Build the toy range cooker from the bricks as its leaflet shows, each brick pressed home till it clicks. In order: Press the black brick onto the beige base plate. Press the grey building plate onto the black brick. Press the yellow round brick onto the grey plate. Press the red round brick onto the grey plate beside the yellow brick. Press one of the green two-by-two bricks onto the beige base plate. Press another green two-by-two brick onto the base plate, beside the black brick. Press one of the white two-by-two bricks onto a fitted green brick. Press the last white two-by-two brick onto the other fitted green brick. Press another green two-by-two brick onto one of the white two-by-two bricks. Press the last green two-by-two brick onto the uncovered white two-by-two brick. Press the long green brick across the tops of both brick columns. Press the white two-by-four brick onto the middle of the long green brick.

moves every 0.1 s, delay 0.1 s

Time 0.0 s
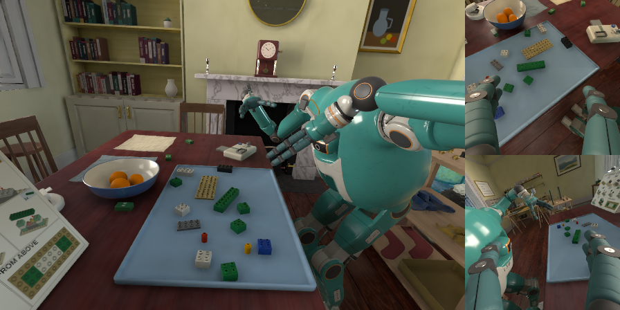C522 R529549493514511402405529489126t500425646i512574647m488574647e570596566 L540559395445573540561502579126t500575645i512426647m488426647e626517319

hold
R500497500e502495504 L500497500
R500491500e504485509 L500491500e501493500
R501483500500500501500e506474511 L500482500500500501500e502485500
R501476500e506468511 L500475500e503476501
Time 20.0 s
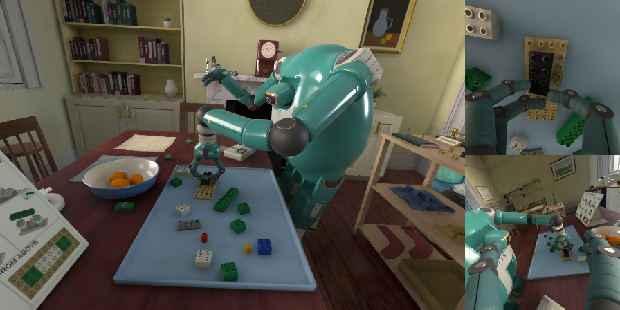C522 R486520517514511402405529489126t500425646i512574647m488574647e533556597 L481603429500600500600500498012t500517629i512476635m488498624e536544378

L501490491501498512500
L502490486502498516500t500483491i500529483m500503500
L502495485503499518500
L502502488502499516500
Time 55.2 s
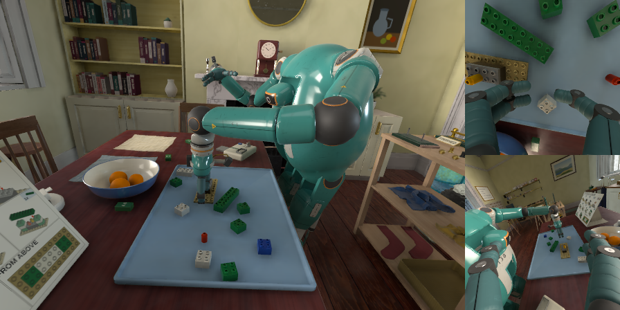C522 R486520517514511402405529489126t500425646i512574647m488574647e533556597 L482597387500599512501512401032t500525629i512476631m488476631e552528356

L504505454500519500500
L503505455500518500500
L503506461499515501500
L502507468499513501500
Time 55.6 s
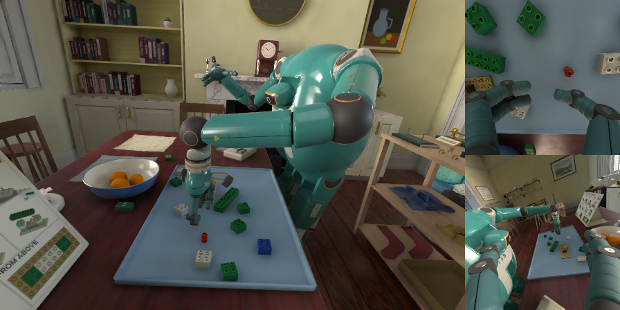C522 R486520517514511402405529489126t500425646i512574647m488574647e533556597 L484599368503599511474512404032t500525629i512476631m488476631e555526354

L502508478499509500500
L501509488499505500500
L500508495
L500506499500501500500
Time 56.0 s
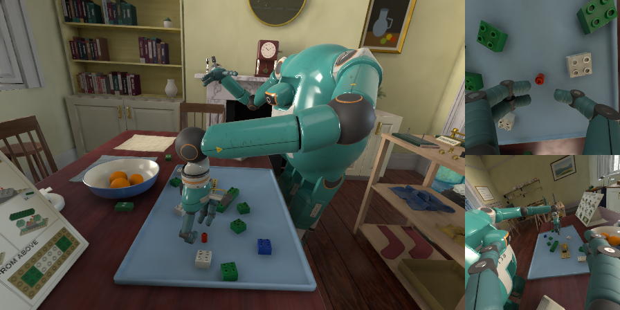C522 R486520517514511402405529489126t500425646i512574647m488574647e533556597 L485602359504599510464511407032t500525629i512476631m488476631e555527354

L500503500
hold
hold
L503496502500506500500
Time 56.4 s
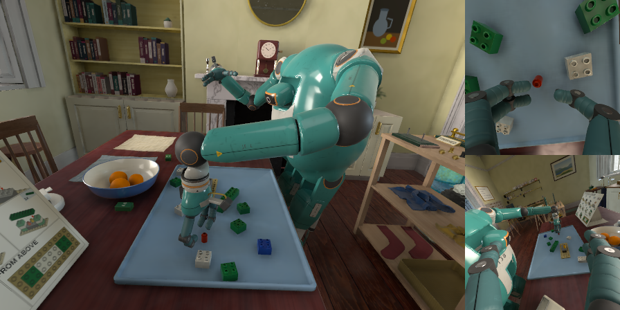C522 R486520517514511402405529489126t500425646i512574647m488574647e533556597 L485603359504599510463511408032t500525629i512476631m488476631e555528354

L506493504499512500500e503492495
L507497503499512500500
L505503503500509500500
L502504502500505500500
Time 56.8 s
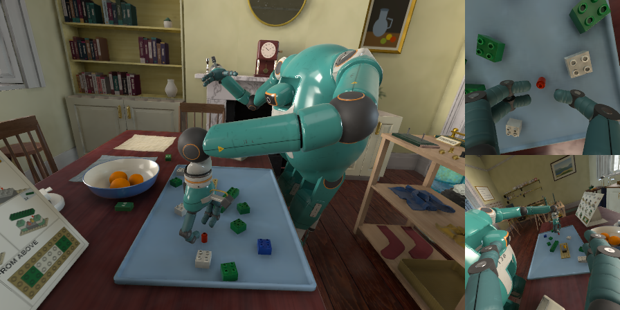C522 R486520517514511402405529489126t500425646i512574647m488574647e533556597 L487602361505599509450510414032t500525629i512476631m488476631e556526353

L501504500
hold
L500502500
hold
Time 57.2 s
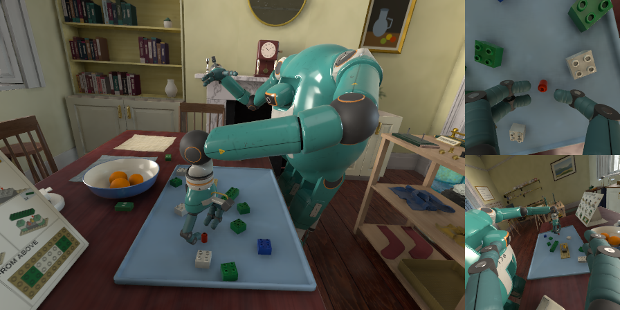C522 R486520517514511402405529489126t500425646i512574647m488574647e533556597 L487603361505600508448510415032t500525629i512476631m488476631e556527353

hold
hold
L500506500t500494500i500505500m500505500
L500511500501500500500
L500512500i500505500m500505500
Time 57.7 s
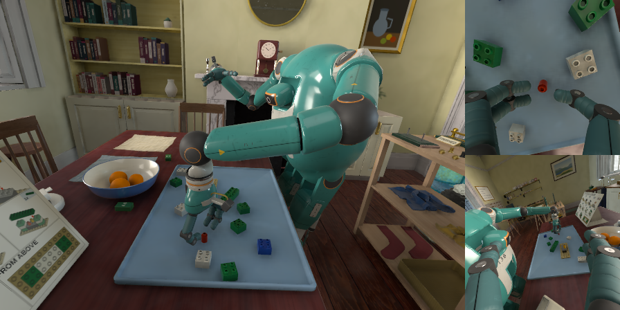C522 R486520517514511402405529489126t500425646i512574647m488574647e533556597 L487605361505599509448510415028t500523629i512478631m488478631e556528354

L499508500t500497500i500505500m500505500
L500505500i500505500m500505500
Lt500498500i500505500m500505500
L500501500t500497500i500505500m500505500
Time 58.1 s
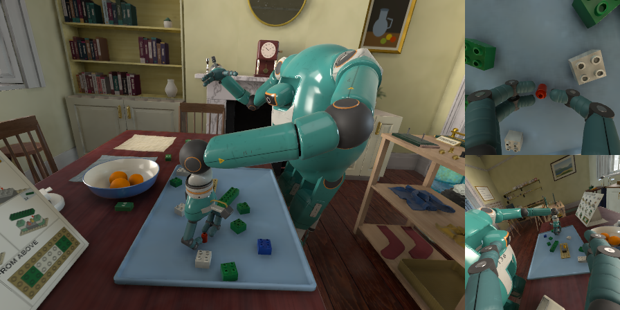C522 R486520517514511402405529489126t500425646i512574647m488574647e533556597 L487608361505599509448511415018t500519630i512483631m488484631e556529354

Lt500497500i500505500m500505500
Lt500496500i500505500m500505500
Lt500496500i500505500m500505500
Lt500496500i500505500m500505500
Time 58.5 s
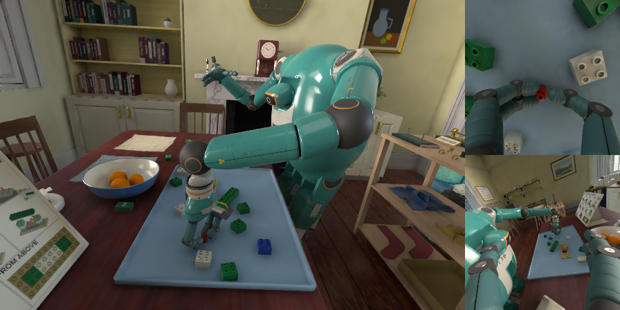C522 R486520517514511402405529489126t500425646i512574647m488574647e533556597 L487609361505599509448511415009t500515630i512489631m488489631e555529354

Lt500500499i500501499m500501499
Lt500499498i500502498m500501498
L500498502500501500500t500497497i500503497m500503497
L499490509501504500500t500495497i500504498
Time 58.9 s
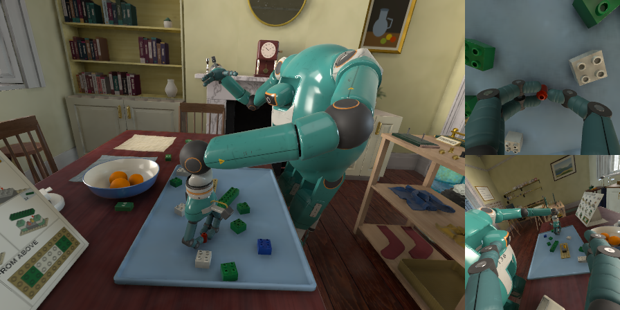C522 R486520517514511402405529489126t500425646i512574647m488574647e533556597 L487608361505599509447511416007t500515629i512490630m488491630e555529354

L499481519502507501500
L498480533504512502500t500495498m500504499
L498484545505516502500i500504498
L497488552505518502500
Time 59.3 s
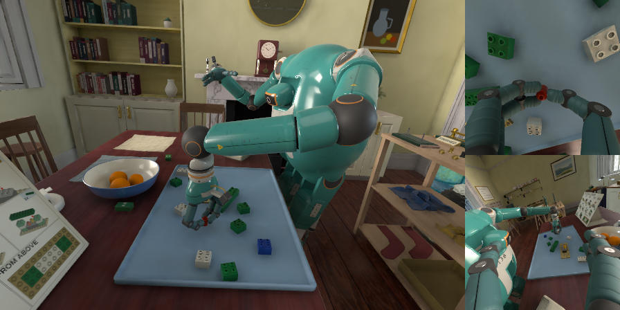C522 R486520517514511402405529489126t500425646i512574647m488574647e533556597 L486601374505599513434513426006t500514629i512490631m488491630e555527354

L497490553505518503500
L497490552505517504500e489501507
L497489552505517504500
L498489551505517504500
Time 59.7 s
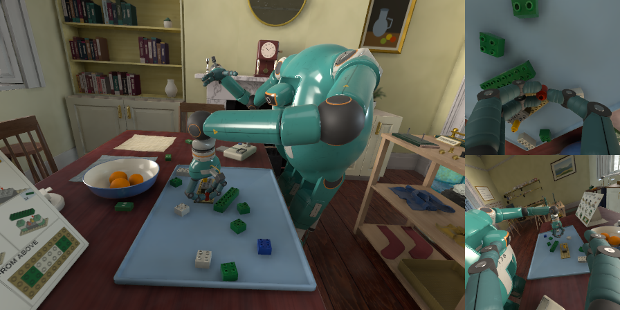C522 R486520517514511402405529489126t500425646i512574647m488574647e533556597 L485596397504598519416513447006t500514629i512490631m488491631e550528357

L498492549505517504500
L498493542504514504500
L498497534503511503500
L499502523502508502500
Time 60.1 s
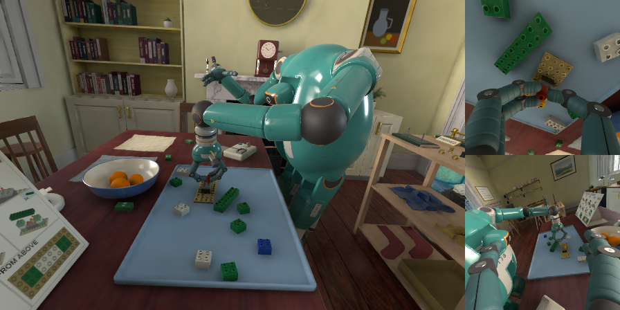C522 R486520517514511402405529489126t500425646i512574647m488574647e533556597 L484593415503597523406511467006t500514629i512490631m488491631e545531362

L499505514502505502500
L500506506501502501500
L500505502
hold
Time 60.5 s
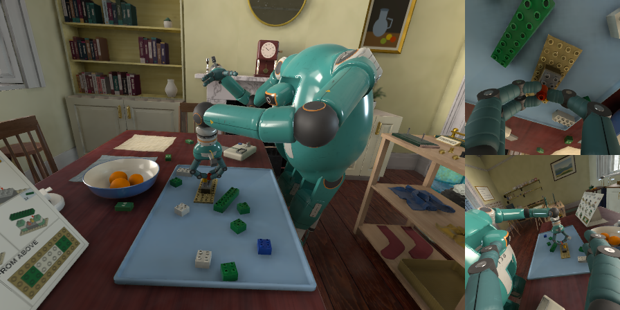C522 R486520517514511402405529489126t500425646i512574647m488574647e533556597 L484596419503597524405510471006t500514629i512490631m488491631e544532363

L500502500
L500501500
hold
hold
L500502500501500499500t500493497i500507497m500506497
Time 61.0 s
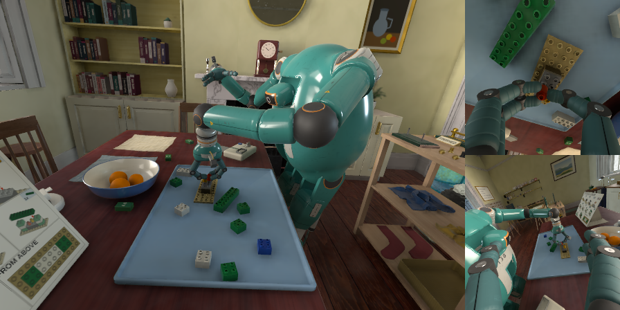C522 R486520517514511402405529489126t500425646i512574647m488574647e533556597 L484596419502597525405510471006t500514629i512490631m488491631e544533363

L500504500502500497500t500491496i500508496m500507496
L501507500t500491495i500509495m500508495
L500508500t500490495m500508496
L500507500
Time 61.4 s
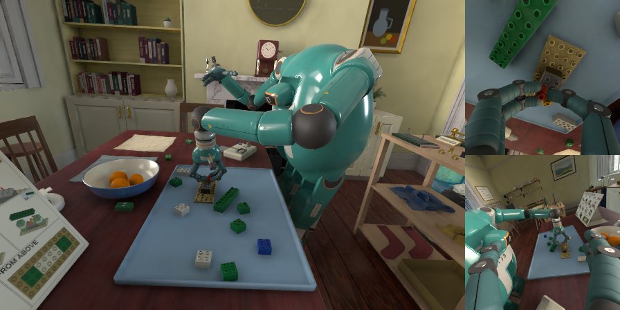C522 R486520517514511402405529489126t500425646i512574647m488574647e533556597 L484599419505596526405513471005t500514629i512491631m488492630e543534364

L500504500
hold
L500501501
L500501502
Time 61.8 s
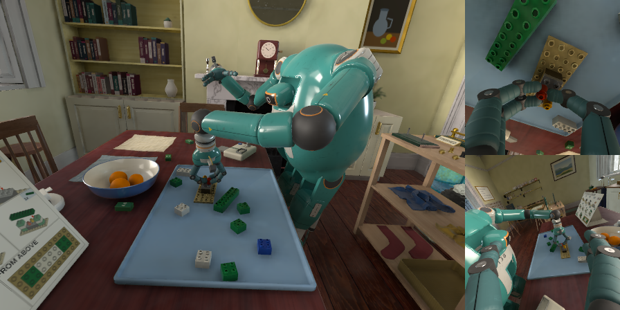C522 R486520517514511402405529489126t500425646i512574647m488574647e533556597 L484600420505596526405513471005t500513630i512490631m488492631e543535364

L500501503499500500500
L499501502494500498500
L499501502488500496500
L499501502486500496500
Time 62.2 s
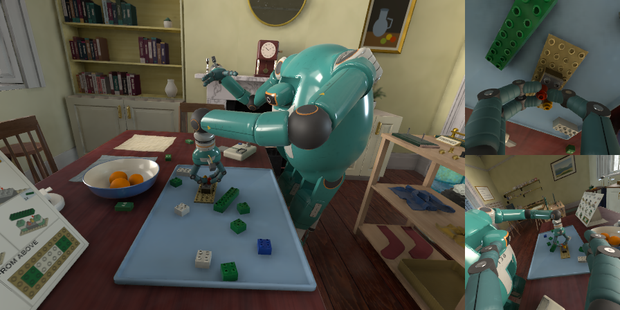C522 R486520517514511402405529489126t500425646i512574647m488574647e533556597 L484600420508598518406513470005t500513630i512490631m488492631e540534367

L499501502486500496500
L499504501491500497500
L500506500
L500508500
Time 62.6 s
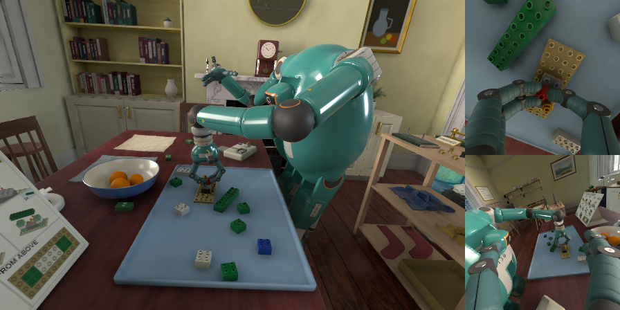C522 R486520517514511402405529489126t500425646i512574647m488574647e533556597 L484601421512599505406513468005t500513630i512490631m488492631e534533372

L500509500
L501510500
L501508499
L501502499
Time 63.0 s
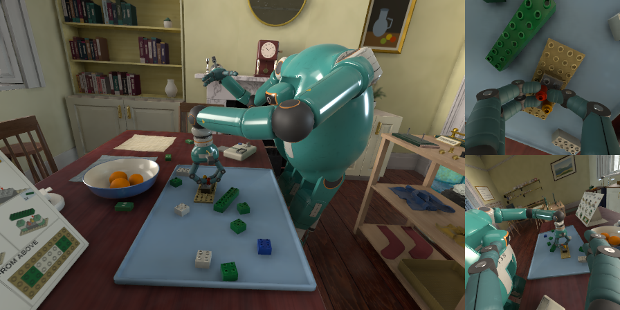C522 R486520517514511402405529489126t500425646i512574647m488574647e534556597 L483601421511599505406512468005t500513629i512490630m488491630e534533372

L501497499
L501496499
L500496500
hold
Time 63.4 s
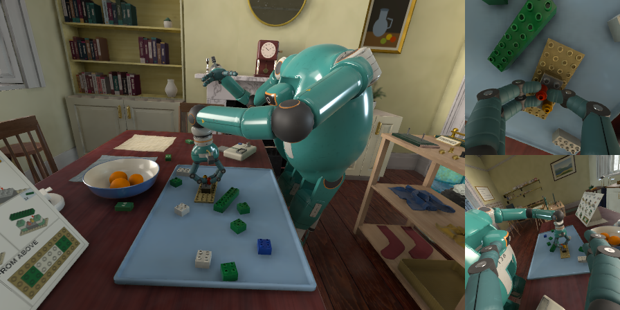C522 R486520517514511402405529489126t500425646i512574647m488574647e533556597 L484600420512599505406513468005t500513629i512490631m488492631e534533372

hold
hold
L500503500t500493496i500507497m500506497
L500506500t500498499i500503499m500502499
Lt500501500i500499500m500499500
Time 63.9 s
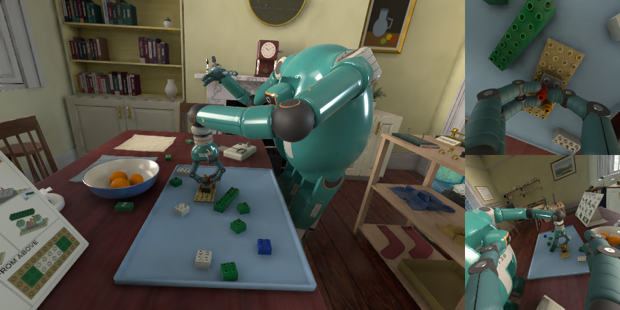C522 R486520517514511402405529489126t500425646i512574647m488574647e533556597 L484601421512599505406513468005t500513629i512490631m488492631e534533372

L500501500t500502500i500498500m500498500
L500500500t500504500i500496500m500496500
L500497500t500505500i500495500m500495500
L500491499t500505500i500493500m500492500
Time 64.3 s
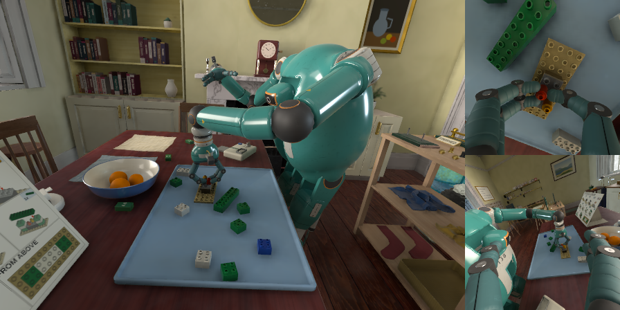C522 R486520517514511402405529489126t500425646i512574647m488574647e533556597 L484601421512599505406513468010t500516629i512488631m488489631e534533372

L500487499t500502500i500496500m500494500
L500491500
Lt500499500m500499500
hold
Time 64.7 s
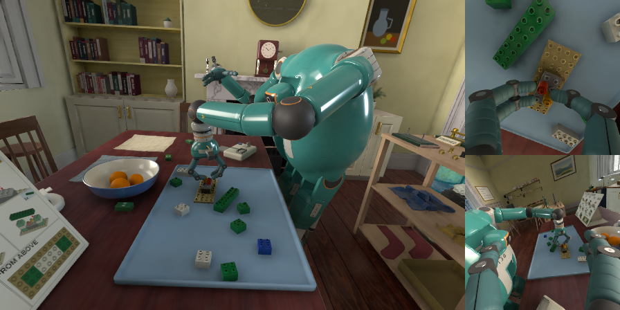C522 R486520517514511402405529489126t500425646i512574647m488574647e533556597 L483597420512599505406513468019t500519629i512483631m488483631e534531371

hold
L512501491500500501500t500503500i500496500m500496500
L524502480499500503500t500512500i500488500m500488500
L534502471498499504500t500516502i500484501m500484501e533492468
L539503467498499504500e539489466
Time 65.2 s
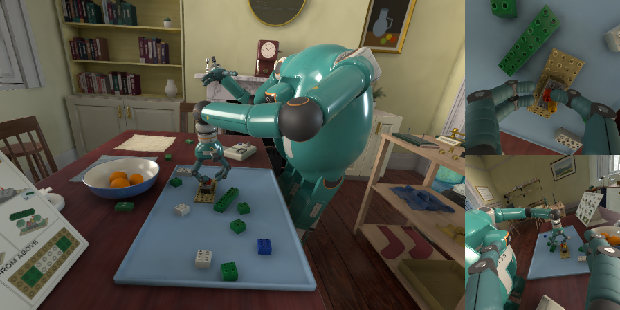C522 R486520517514511402405529489126t500425646i512574647m488574647e533556597 L490597415509600504406510468030t500524630i512477631m488477631e543530363

L540503467499500504500i500492501m500492501
L538503468499500504500m500497501
L533504472499499503500
L527506478499499502500
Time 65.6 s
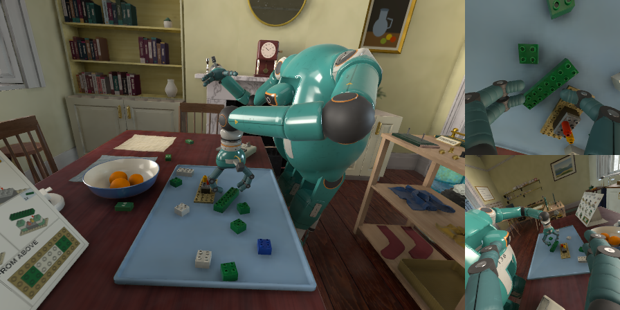C522 R486520517514511402405529489126t500425646i512574647m488574647e533556597 L507599401502600501406503467051t500535631i512467632m488467632e561524350

L518508485499500502500
L510509491
L505507496
L501505499
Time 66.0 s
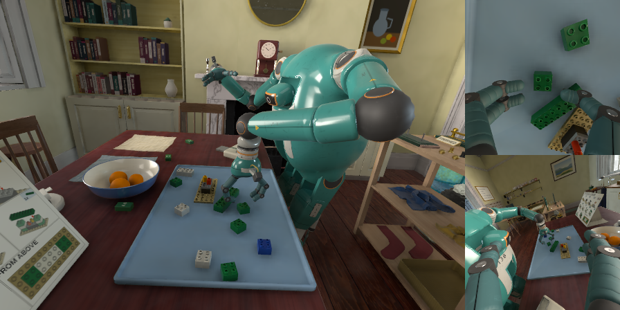C522 R486520517514511402405529489126t500425646i512574647m488574647e533556597 L513602396500600500406500467051t500535631i512467632m488466633e567523348

hold
L500502500
hold
hold
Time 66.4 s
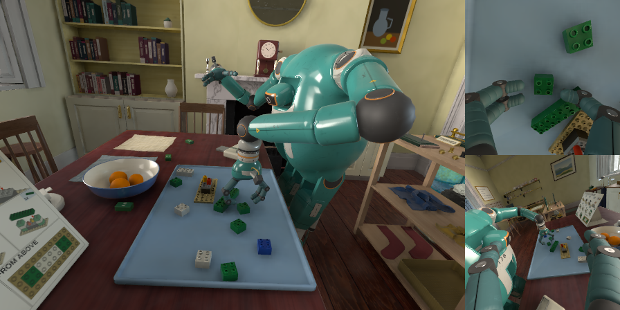C522 R486520517514511402405529489126t500425646i512574647m488574647e533556597 L514603395500600500406500467051t500535631i512467632m488466633e567523348

hold
L499506500500499500500t500494498i500505498m500505498
L499512499500498500500
L500513499
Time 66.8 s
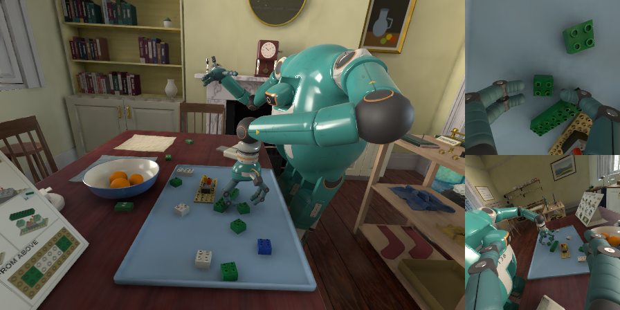C522 R486520517514511402405529489126t500425646i512574647m488574647e533556597 L513606395500600500406500466044t500531630i512470631m488470631e567525348

L500509500i500505499m500504499
L500505501t500493500i500505500m500505500
L500503500i500505500m500505500
Lt500496500i500505500m500505500
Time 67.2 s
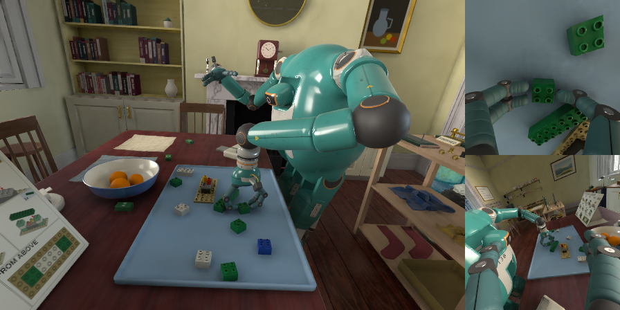C522 R486520517514511402405529489126t500425646i512574647m488574647e533556597 L513608395500600500406500465033t500525630i512475630m488474631e567526349

L500500500t500498500i500505500m500505500
Li500505500m500505500
Lt500503500i500499500m500505500
Lt500496497i500504498m500504498
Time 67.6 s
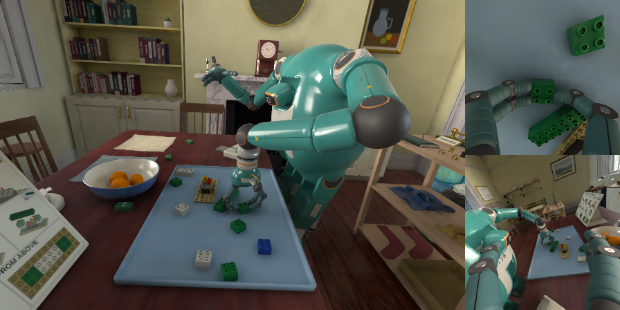C522 R486520517514511402405529489126t500425646i512574647m488574647e533556597 L513608395500600500406500465029t500525630i512478631m488479631e567527349

Lt500489494i500509496m500509496
Lt500482490i500514493m500512493
Lt500484492
Lt500483492i500514494m500514494
